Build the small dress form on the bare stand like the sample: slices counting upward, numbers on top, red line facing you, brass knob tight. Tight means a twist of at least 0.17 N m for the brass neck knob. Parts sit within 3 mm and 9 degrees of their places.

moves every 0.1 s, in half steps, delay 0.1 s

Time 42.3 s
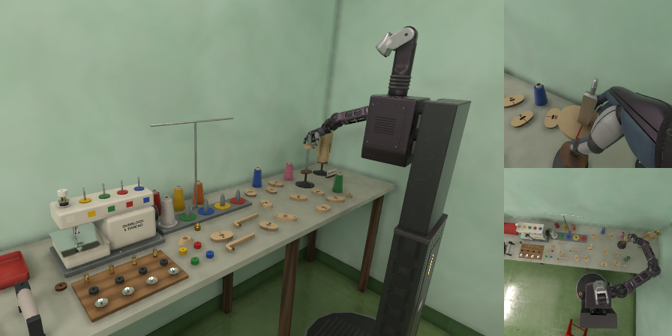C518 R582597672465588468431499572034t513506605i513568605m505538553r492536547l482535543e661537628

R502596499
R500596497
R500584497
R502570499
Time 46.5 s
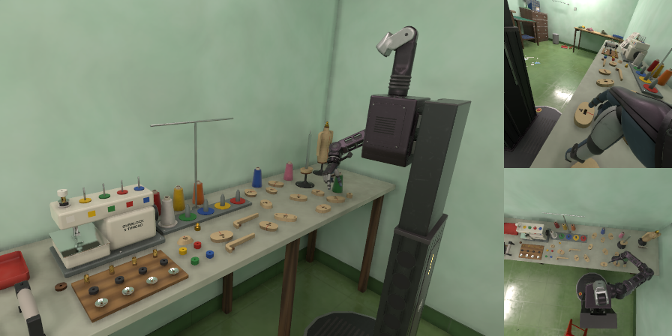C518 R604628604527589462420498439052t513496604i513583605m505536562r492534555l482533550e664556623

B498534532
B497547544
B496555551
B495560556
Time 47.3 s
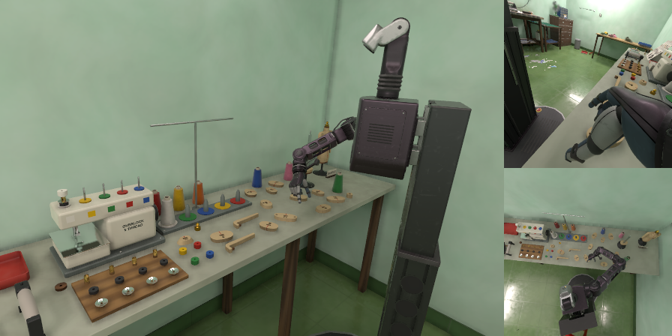C518 R557628558536589471440498420052t513496604i513583605m505536562r492534555l482533550e613556596

B498531530
B499517516
B502505507
B511502508
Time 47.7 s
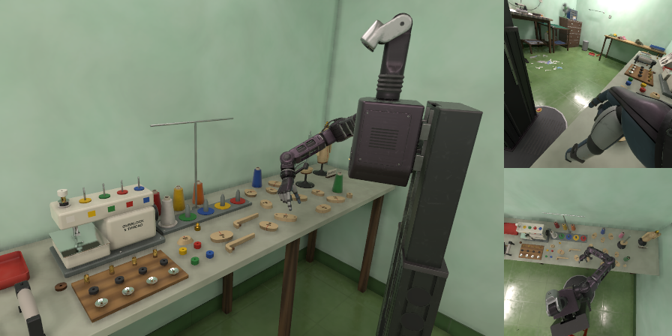C518 R547628543538589474446499416052t513496604i513583605m505536562r492534555l482533550e597556583

B523504516
B536509527
B546513535
B553515541
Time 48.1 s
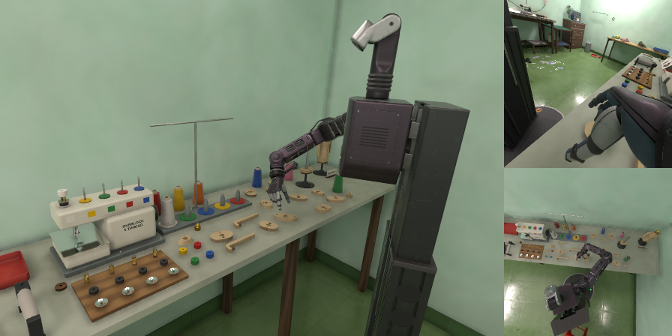C518 R532628542539589476451498413052t513496604i513583605m505536562r492534555l482533550e582556584

B559517545
B562517548
B562517547
B560517546
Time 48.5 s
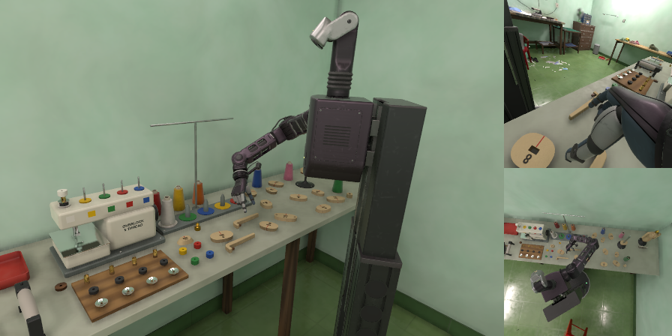C518 R495628534542589481463498407052t513496604i513583605m505536562r492534555l482533550e542556582

B556516543
B549514538
B540511532
B529508523
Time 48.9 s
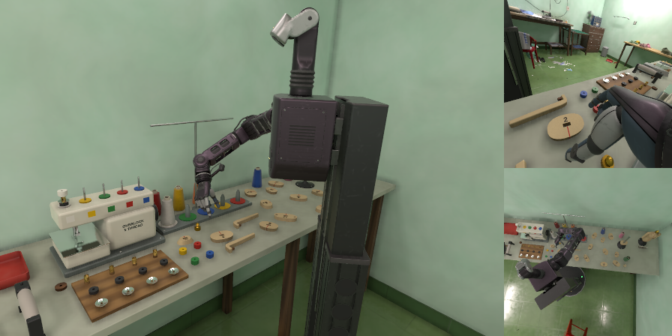C518 R461628521545589487476498403052t513496604i513583605m505536562r492534555l482533550e496556574

B518504514
hold
hold
hold
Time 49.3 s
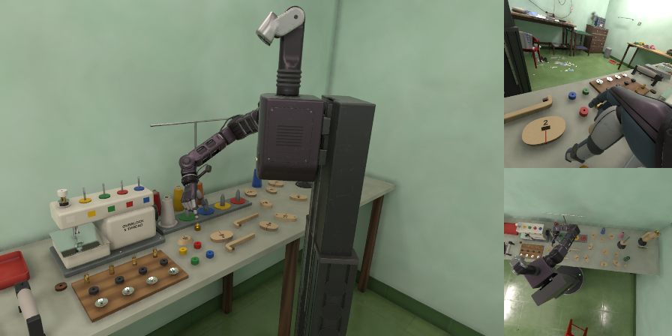C518 R455628519545589488478498402052t513496604i513583605m505536562r492534555l482533550e489556572

hold
hold
hold
hold
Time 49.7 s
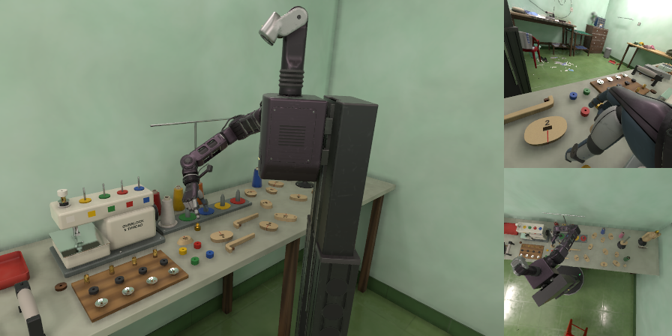C518 R456628519545589488478498402052t513496604i513583605m505536562r492534555l482533550e489556572

hold
R513508491500484500500
R527518482500466500500
R539528474500448500500
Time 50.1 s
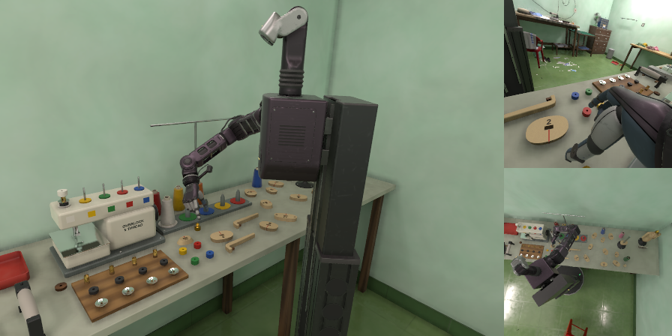C518 R457629518545589491484498401052t513496604i513583605m505536562r492534555l482533550e488556572

R544532472500440500500
R547532472500440500500
R544532474500446500500
R538534483501460502500
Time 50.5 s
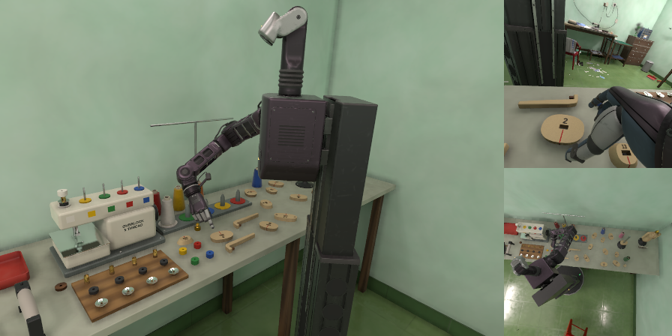C518 R466635514545589509523498403052t513496604i513583605m505536562r492534555l482533550e482562566

R530534492500474503500
R519522497500488500500
hold
R502500499500500500500
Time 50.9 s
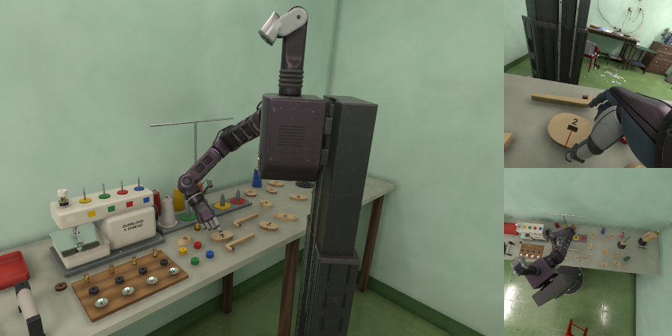C518 R471641513543589516539498408052t513496604i513583605m505536562r492534555l482533550e480566563

hold
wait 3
R499500498
hold
hold
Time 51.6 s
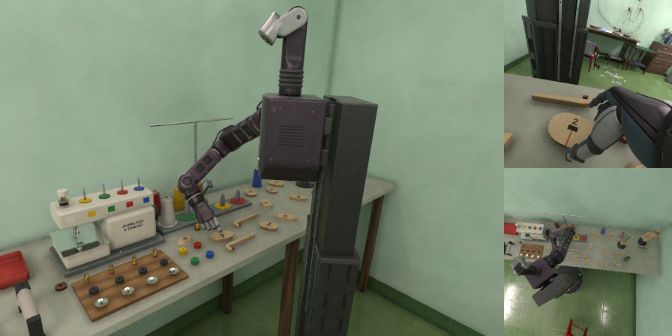C518 R471641513543589516539498408052t513496604i513583605m505536562r492534555l482533550e480566563

hold
R510520502e499502498
R518538505
R522544507
R521536506
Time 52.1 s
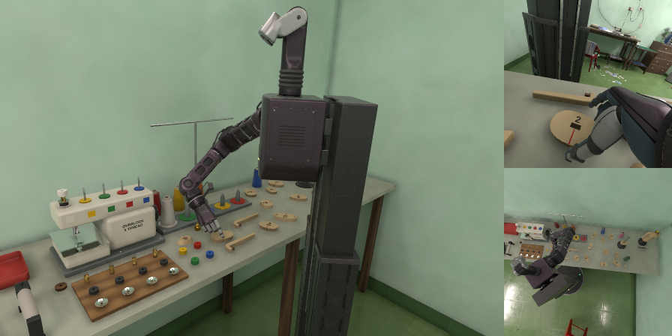C518 R472645513543589516539498408052t513496604i513583605m505536562r492534555l482533550e480567562

R513524502
hold
hold
hold
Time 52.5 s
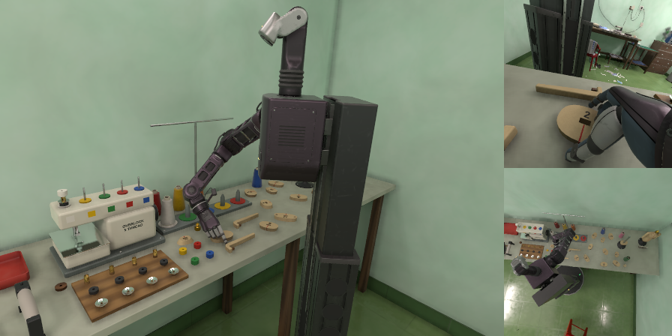C518 R475650514543589516539498408052t513496604i513583605m505536562r492534555l482533550e481570561

R502498499502500499500t500507500i500494500
hold
R500500497502500496500t499507500i499494500
Rt499507500i499494500
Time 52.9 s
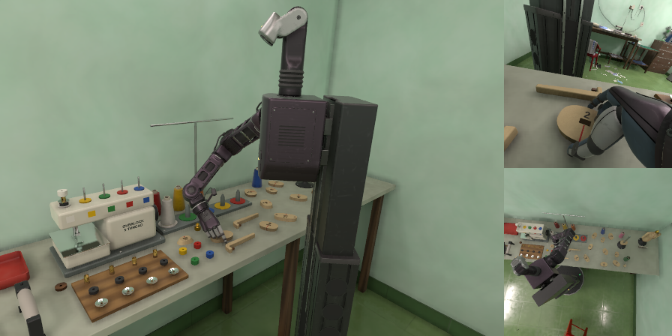C518 R475650514544588517539498408042t513502604i513577605m505536562r492534555l482533550e481570561

R499500498502500496500t500507500i500494500
Ri500495500
hold
R500500497502500496500t500510500i501490500m500500498r500500499l500500499
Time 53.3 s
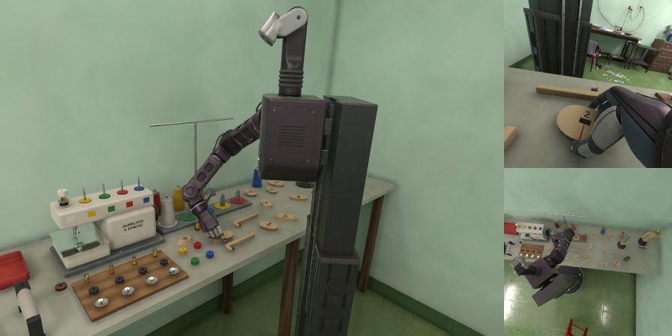C518 R475650514546587517539498408037t513505604i512574605m505536562r492534555l482533550e480570560

Rt500515499i501485499m500500497r500500497l500500498
R500500497502500496500t500516499i501484499l501500498
Rt500518499i501484499m500500497l501500498
Rr500500498l501500498
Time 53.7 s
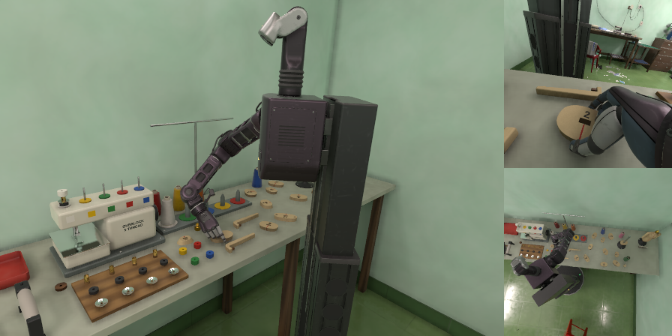C518 R475650514548586518539498408036t513506604i512572605m505536559r492534553l483533548e480571559

Rm500500497r500500498l500500498
Rr500500498l500500498
hold
R500488500500504500500m500500498r500500498l500500498
R498464501500510500500
R494452505500522503500
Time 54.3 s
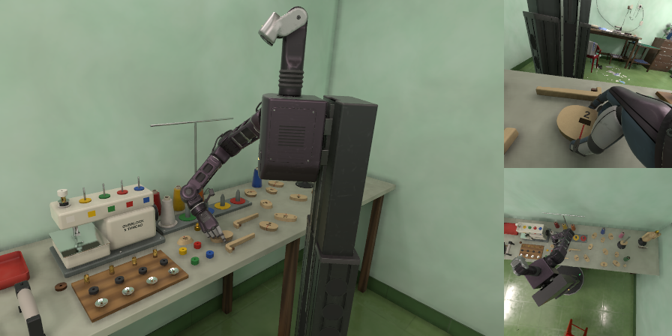C518 R475648514548586517537498407035t512507605i512572605m505536555r492534549l482533545e480569561

R488456511500538503500i501483499m500501498r500501499l500501499
R483468515500554503500
R482472516498564504500
R480474517500568506500
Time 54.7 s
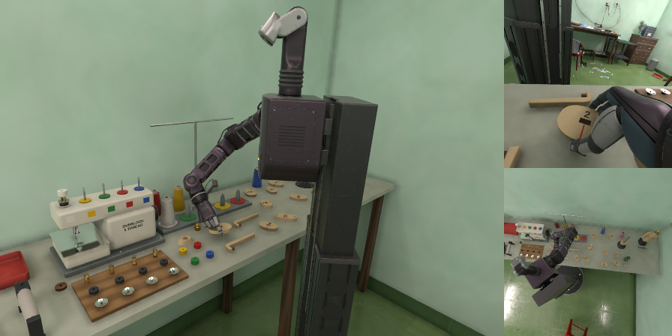C518 R472641516549587506515498401036t512507605i512572605m505537553r492534548l482534544e486564567

R480474517500568506500i502483499r499501499l500501499e556458539
R483476515501562504500
R486480512501554504500
R491486508500538503500
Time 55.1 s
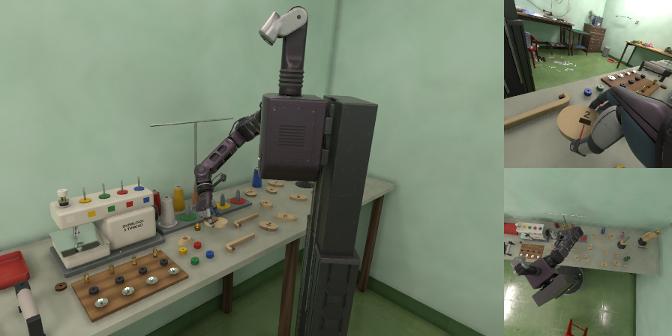C518 R468636519544589484470498405036t512507605i512572605m505537553r491535547l482535543e497556575

R495494504
R497498500500504500500
hold
R500500497
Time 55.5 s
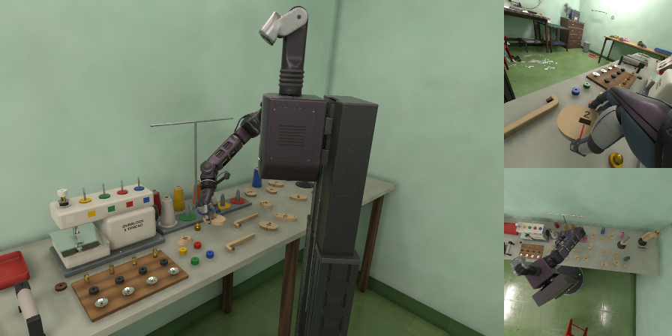C518 R467634520539589477454498411036t512507605i513572605m505537553r491535547l482535543e501554577

hold
Rt502517498r500501500
hold
R502500496
hold
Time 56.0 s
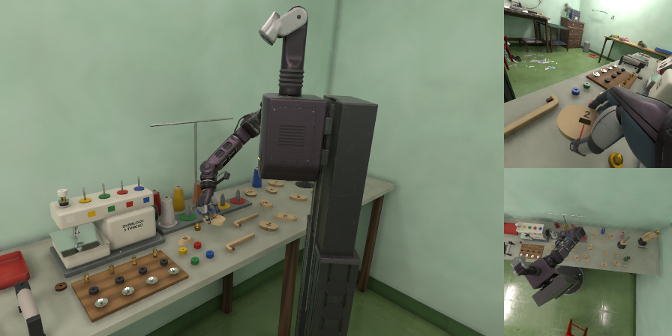C518 R467634520539589477454498411036t513507604i513572605m505537553r491536547l482535543e501554577

hold
hold
B497499499
B490498497
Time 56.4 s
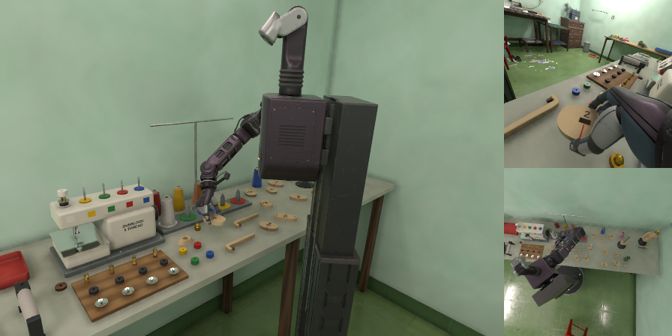C518 R467634520539589477454498411036t513507604i513573605m505537553r491536547l482535543e501554577

B480496494
B469494491
B459492488
B451490485
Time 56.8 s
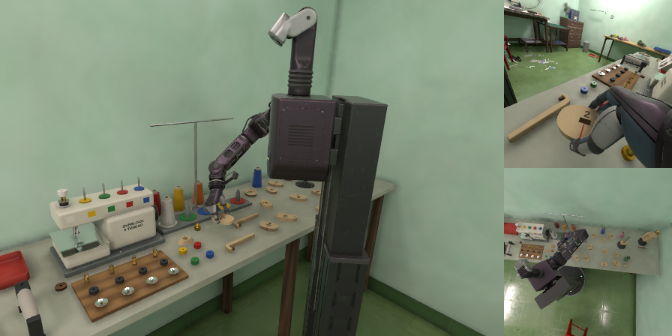C518 R478635523539589477452498412036t513507604i513573605m505537553r491536547l482535543e511554579

R504498499 B445489484
B439488482
B435487481
B433487479
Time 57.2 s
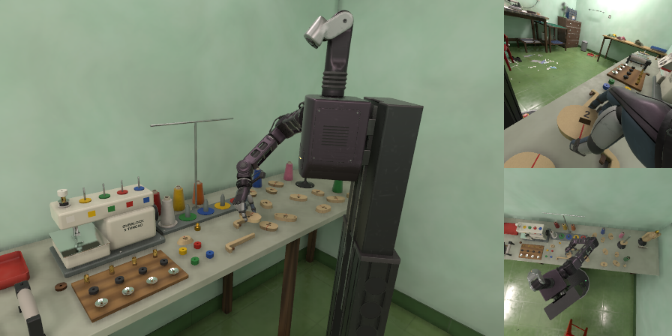C518 R509634530538589474447498415036t513507604i513573605m505537553r491536547l482535543e548554585

B432487479
B435488480
B439488482
B444489483
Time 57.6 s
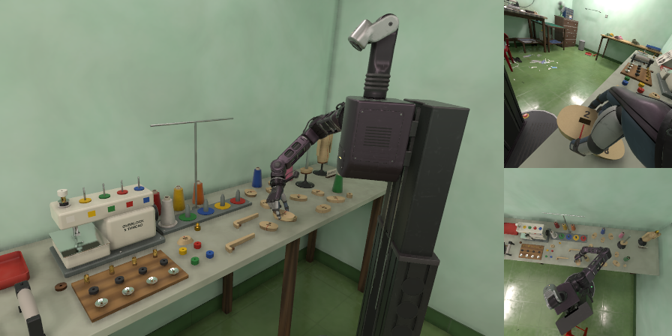C518 R542634535536589472442498418036t513507604i513573605m505537553r491536547l482535543e583554588

B450490485
B459492488
B468494491
B479496494
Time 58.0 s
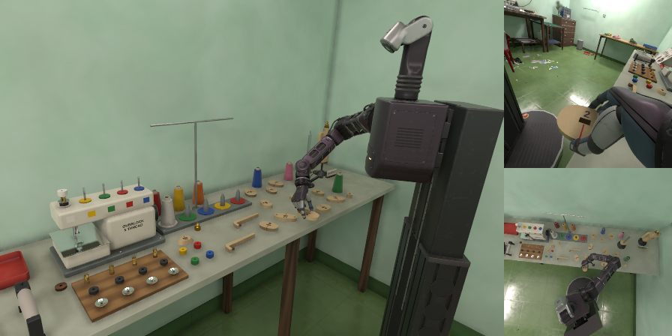C518 R562634538535589471440497420036t513507604i513573605m505537553r491536547l482535543e603554589

B489497496
B497497498
B501492498
B501483495
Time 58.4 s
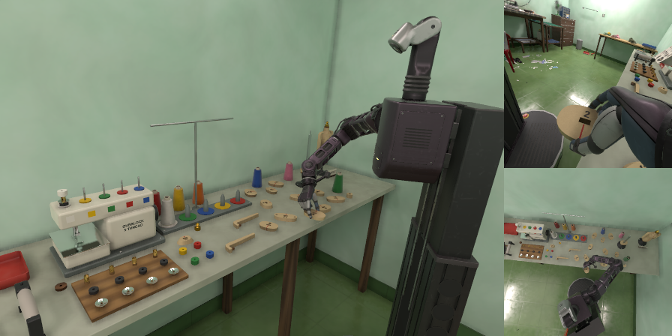C518 R567634539535589471439498421036t513507604i513573605m505537553r491536547l482535543e610554589

B501474492
B501466490
B501459488
B501454486
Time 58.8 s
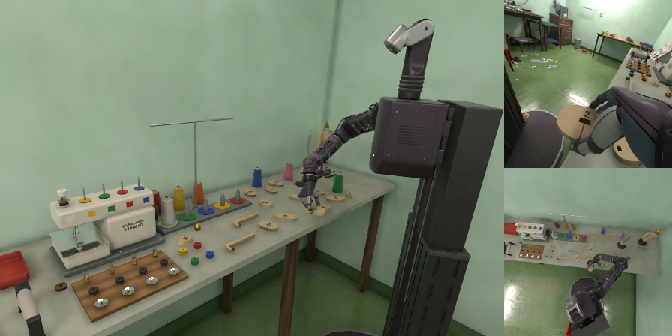C518 R570634552534589470437498422036t513507604i513573605m505537553r491536547l482535543e614554599

B502449484
B502445483
B501442483
B501442483
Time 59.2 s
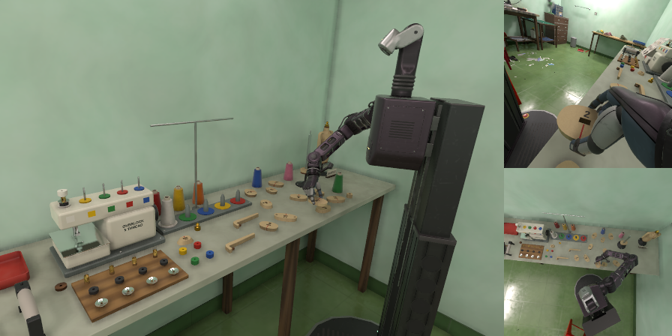C518 R580634580532589468433498426036t513507604i513573605m505537553r491536547l482535543e627554626

B502442482
B502444482
B502447484
B501450485
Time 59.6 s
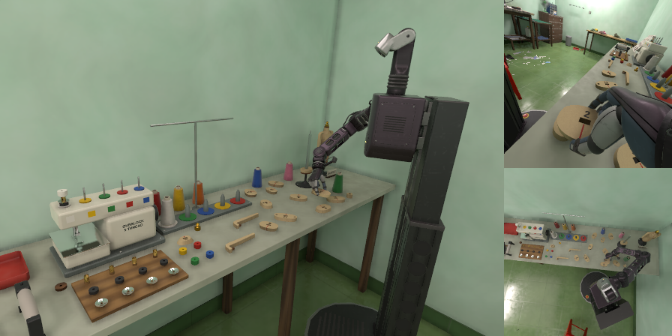C518 R590634606531589466429498430036t513507604i513573605m505537553r491536547l482535543e640554650

B501455486
B501461488
B501469491
B501476493
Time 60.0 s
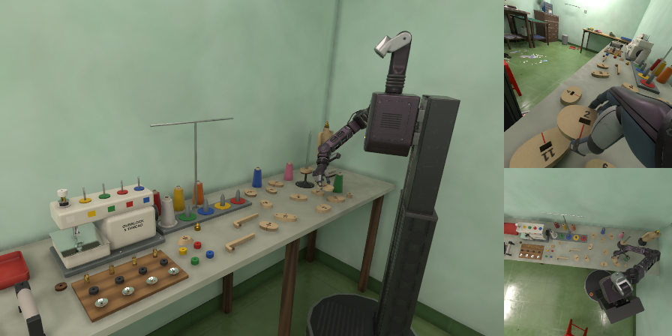C518 R598634622529589465427498432036t513507604i513573605m505537553r491536547l482535543e648554663

B501485495
hold
hold
hold
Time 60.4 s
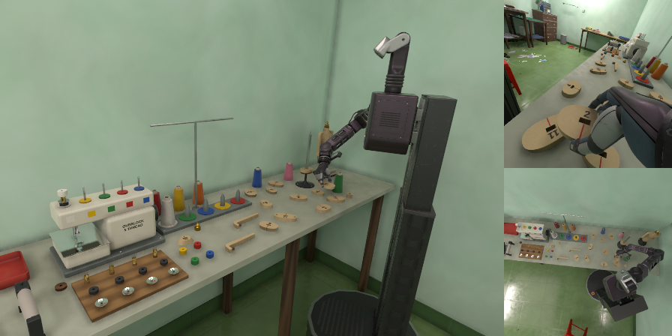C518 R600634628529589465426498433036t513507604i513573605m505537553r491536547l482535543e652554669

hold
hold
R488470508500514500500
R475434514500532500500
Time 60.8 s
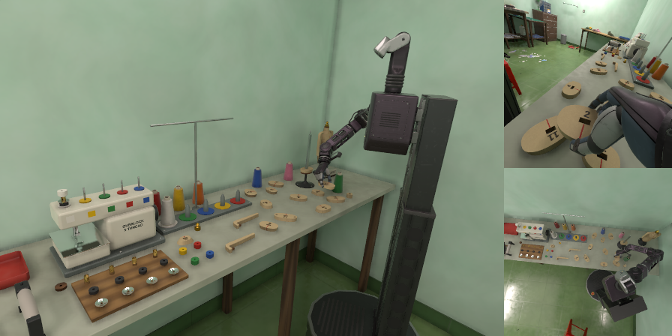C518 R599633628528589464424498435036t513507604i513573605m505537553r491536547l482535543e653553669

R463402519499546498500
R457386524499554498500
R453382525499556498500
R453386525497552500500
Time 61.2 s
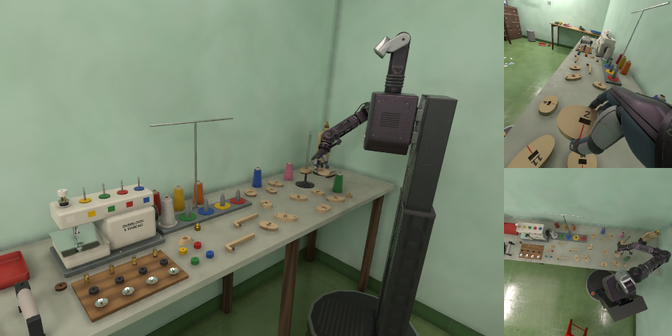C518 R592614632517589457408498460036t513507604i513573605m505537553r491536547l482535543e659544670

R450388525497548500500
R449392526497544500500
R450394531497542500500
R454394535497544500500
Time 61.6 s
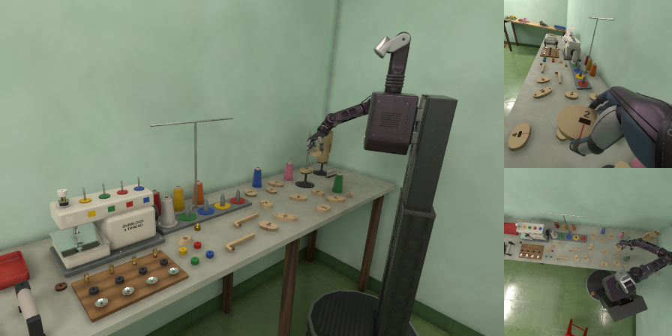C518 R582592637502588453400498492036t513507604i513573605m505537553r491536547l482535543e666535670

R466400549497552500500
R481416560497560500500
R501436571496566501500
R516452579496568501500
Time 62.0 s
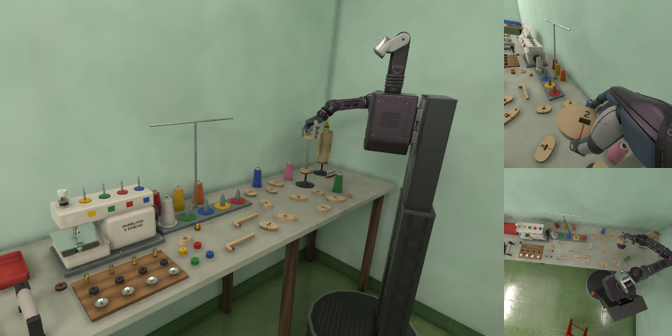C518 R576574649484588454404498529036t513507604i513573605m505537553r491536547l482535543e670530668

R527468583497570500500e550480478
R531478584498570501500
R528488568498558501500
R521500551500542500500
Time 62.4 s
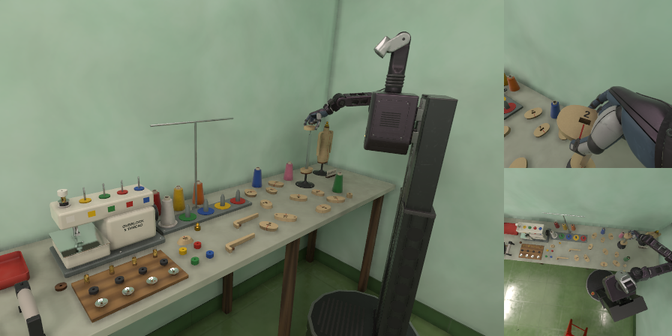C518 R581567666464587465428498569036t513507604i513573605m505537553r491536547l482535543e680525664

R510502526500524500500
hold
R499500498
hold
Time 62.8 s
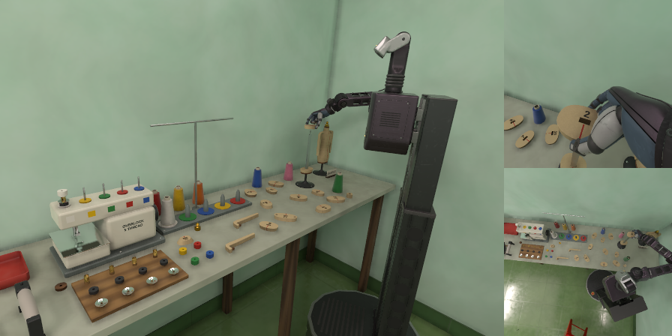C518 R583568671459586470439498579036t513507604i513573605m505537553r491536547l482535543e682524662

hold
hold
hold
R496500498
R495500497
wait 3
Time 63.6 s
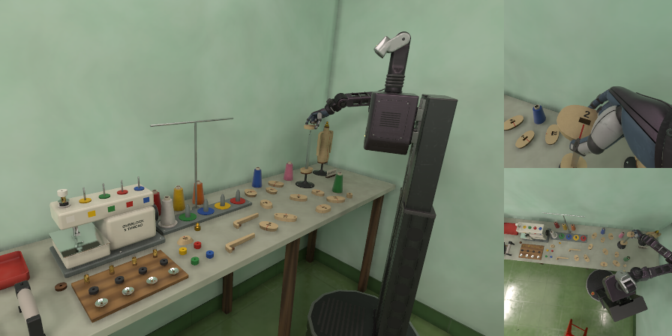C518 R582568671459586470439498579036t513507604i513573605m505537553r491536547l482535543e682525663

R500510497502502499500
R500520497t500517499
R500528497502502499500
R499528498
R499528498
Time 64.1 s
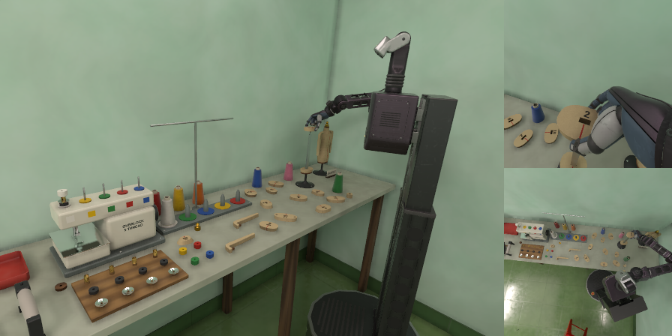C518 R582571671459587471440498580036t513507605i513572605m505537553r491536547l482535543e681525663

R499528498
R499532498
R499538498502500499500
R499558498
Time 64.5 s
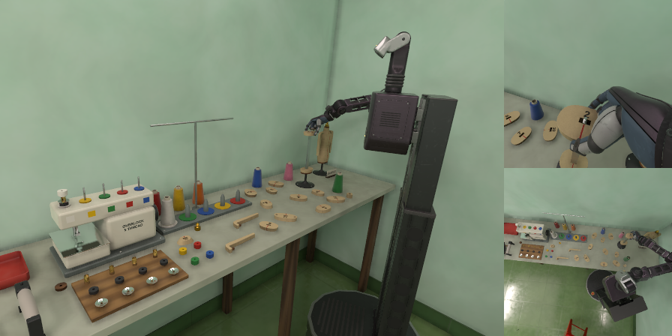C518 R582577671460587472440498580036t512507605i513572605m505537553r491536547l482535543e680526664

R499578498
R499590498
R500594497
R500594497
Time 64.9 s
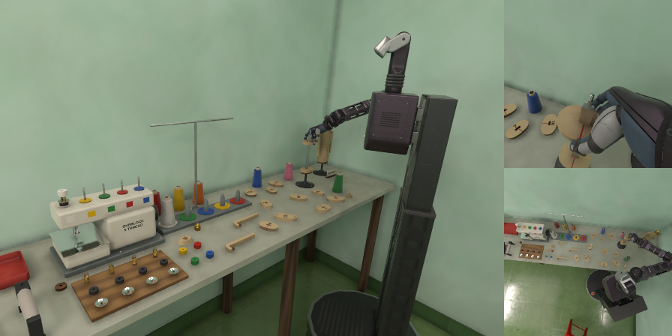C518 R582591671460587472440498580036t512507605i513572605m505537553r491536547l482535543e676529666

R499592498
R499592498
R500590497
R500576497
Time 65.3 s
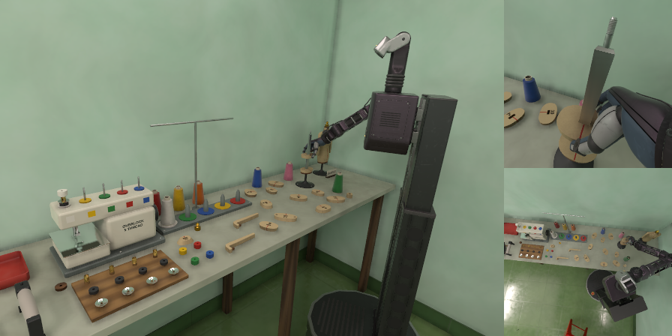C518 R582610671460587472440498580036t512507605i513572605m505537553r491536547l482535543e669535669

R500562497
R499544498
R499530498
R500516497
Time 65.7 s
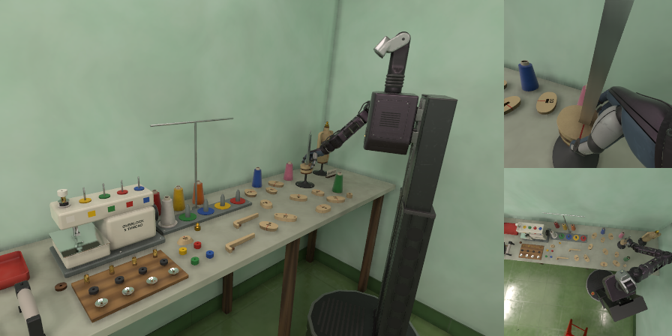C518 R582624671460587472440498580036t512507605i513572605m505537553r491536547l482535543e663541670

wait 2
R499502498
hold
Rt500508500i500491500
R499502498500500497500t500501500i500500501
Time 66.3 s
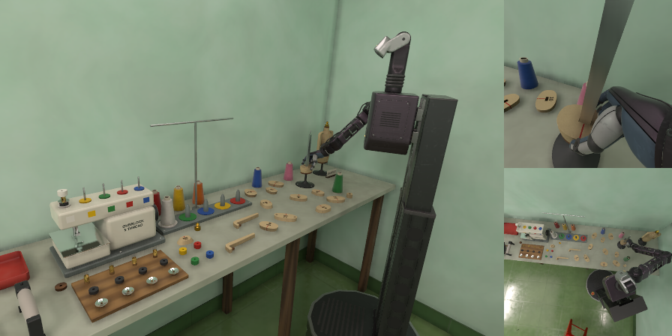C518 R582626671460587472440498580035t513507605i513572605m505537553r491536547l482535543e662542670

R499502498502500496500t500498500i500502500
Rt500496500i500504500
R508486503t500490500i500509500m500499502r500500501l500500501
R527466516500496503500m500500505r500500503l500499504
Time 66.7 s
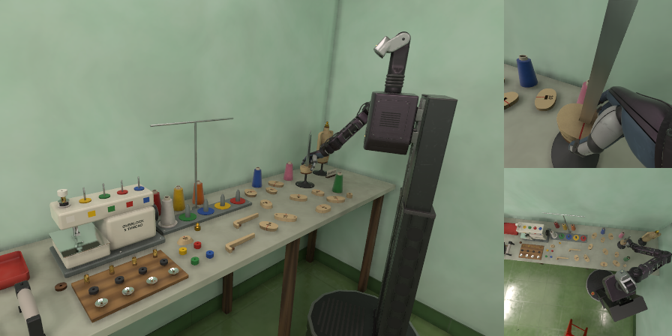C518 R582626671462588473440498580041t513504605i513577606m505537553r491536547l482535543e662542670

R550448517498486504500m500500505r500499504
R568442507498472501500m500500505r500498506l500499502
R569450482500456500500m500500505l501499503
R558470451500442500500r500499503
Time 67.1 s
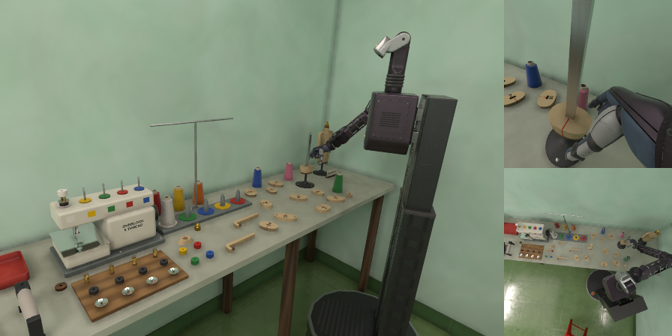C518 R593616673464587467430498571051t513496605i513583606m505537559r492534553l482533546e671534668

R543494425500432497500m500500502l501499502
R526506408502426499500r500500501l500500502
R512512396500424500500
R499512387500424500500
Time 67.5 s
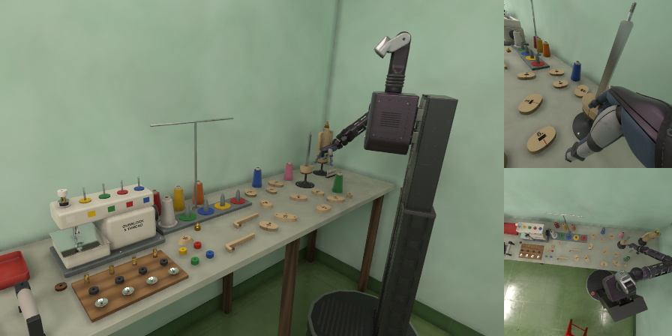C518 R602615658483588456405498532051t513496605i513583606m505537562r492534555l482533549e680532664

R484510376502424499500
R473508369502426499500
R459506368500428500500
R446502369500428500500
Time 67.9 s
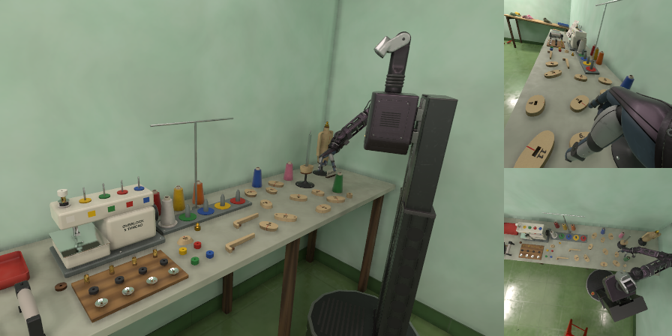C518 R600618633507588454402498481051t513496605i513583606m505537562r492534555l482533550e670536668

R425494387500428500500
R403484414501428502500
R384476453501434502500
R373468489501440502500
